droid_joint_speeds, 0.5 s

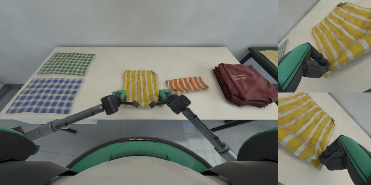R joints -9 32 -28 131 -2 -71 38, 362 -135 848, 4 0 -100, 100 8 4, 0, tips 14 43 124, 22 48 125, 3 52 126, -13 47 121, -28 49 109. L joints 21 46 -61 128 2 -77 67, 360 94 846, 3 0 -100, -100 5 -3, 0, tips 13 -41 124, 22 -49 125, 4 -51 125, -12 -47 121, -28 -49 109. Torso joints 325. Base. Head 0 54. Camera 94 0 1368, 54 0 -84, 0 -100 0

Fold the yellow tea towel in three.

[0.09, -0.03, 0.01, -0.02, 0.06, -0.07, -0.04, 1.00, 0.000, 0.000, 0.000, 0.000, 0.000, 0.000, 0.000, 0.000, 0.000, 0.000, 0.000, 0.000, 0.000, 0.000, 0.000, 0.05, -0.02, 0.04, -0.01, 0.09, -0.03, -0.05, 1.00, 0.000, 0.000, 0.000, 0.000, 0.000, 0.000, 0.000, 0.000, 0.000, 0.000, 0.000, 0.000, 0.000, 0.000, 0.000, 0.000, 0.000, 0.000, 0.000, 0.00, 0.00]
